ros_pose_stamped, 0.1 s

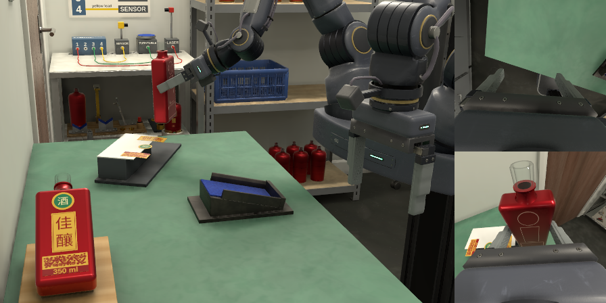R 495 -356 998, 66 -57 -48, -65 -76 1, 80. L 495 394 989, 0 0 -100, 0 -100 0, 110. Base. Camera 1059 929 1291, -47 -82 -32, -87 49 2
right_pose: {position: {x: 0.4954, y: -0.3562, z: 0.9982}, orientation: {x: 0.809, y: -0.295, z: 0.475, w: 0.178}}
right_gripper: {position: 0.0797}
left_pose: {position: {x: 0.4955, y: 0.3940, z: 0.9885}, orientation: {x: -1.000, y: 0.000, z: 0.001, w: 0.000}}
left_gripper: {position: 0.1100}
base: {forward: 0.0000, left: 0.0000, turn_left: 0.000}

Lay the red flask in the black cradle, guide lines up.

right_pose: {position: {x: 0.5000, y: -0.3355, z: 1.0068}, orientation: {x: 0.836, y: -0.288, z: 0.433, w: 0.176}}
right_gripper: {position: 0.0697}
left_pose: {position: {x: 0.4953, y: 0.3942, z: 0.9885}, orientation: {x: -1.000, y: 0.000, z: 0.001, w: 0.000}}
base: {forward: 0.0000, left: -0.0001, turn_left: 0.000}
